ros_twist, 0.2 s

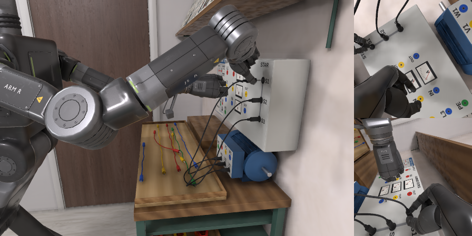R 676 -186 357, 65 32 -69, 0 91 42, 1, tips 13 35 124, 16 58 127, 7 44 66, -10 42 59, -21 41 53. L 655 -3 290, 70 69 -17, -70 71 0, 10, tips 15 -29 124, 15 -64 125, 6 -44 74, -10 -40 66, -22 -39 59. Base. Camera 415 -754 418, 11 96 -28, 99 -11 -1

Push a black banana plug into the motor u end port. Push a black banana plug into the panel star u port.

right_twist: {linear: {x: 0.000, y: 0.000, z: 0.000}, angular: {x: 0.00, y: 0.00, z: 0.00}}
right_gripper: {position: 0.000}
right_thumb: {thumb_x: 0.000, thumb_y: 0.000, thumb_z: 0.000}
right_index: {index_x: 0.000, index_y: 0.000, index_z: 0.000}
right_middle: {middle_x: 0.000, middle_y: 0.000, middle_z: 0.000}
right_ring: {ring_x: 0.000, ring_y: 0.000, ring_z: 0.000}
right_little: {little_x: 0.000, little_y: 0.000, little_z: 0.000}
left_twist: {linear: {x: 0.000, y: 0.000, z: 0.000}, angular: {x: 0.00, y: 0.00, z: 0.00}}
left_gripper: {position: 0.010}
left_thumb: {thumb_x: 0.000, thumb_y: 0.000, thumb_z: 0.000}
left_index: {index_x: 0.000, index_y: 0.000, index_z: 0.000}
left_middle: {middle_x: 0.000, middle_y: 0.000, middle_z: 0.000}
left_ring: {ring_x: 0.000, ring_y: 0.000, ring_z: 0.000}
left_little: {little_x: 0.000, little_y: 0.000, little_z: 0.000}
cmd_vel: {linear: {x: 0.000, y: 0.000}, angular: {z: 0.00}}
